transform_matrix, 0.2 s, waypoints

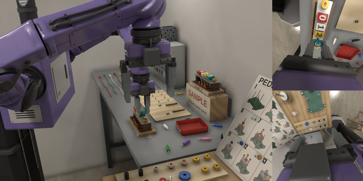R 450 -369 314, 0 0 -100, -97 -23 0, 94. L 427 19 95, 0 0 -100, 96 29 0, 27. Base. Camera 441 -968 545, -3 94 -35, 100 1 -6
right matrix: 0.230 -0.973 -0.001 0.450 -0.973 -0.230 -0.003 -0.369 0.002 0.002 -1.000 0.314; gripper: 0.094
left matrix: -0.292 0.956 0.002 0.427 0.956 0.292 -0.002 0.019 -0.003 0.001 -1.000 0.095; gripper: 0.027
base: 0.000 0.000 0.000

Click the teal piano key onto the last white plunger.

right matrix: 0.230 -0.973 -0.002 0.450 -0.973 -0.230 -0.002 -0.369 0.002 0.002 -1.000 0.313
left matrix: -0.299 0.954 -0.001 0.427 0.954 0.299 0.001 0.019 0.001 -0.001 -1.000 0.093; gripper: 0.018
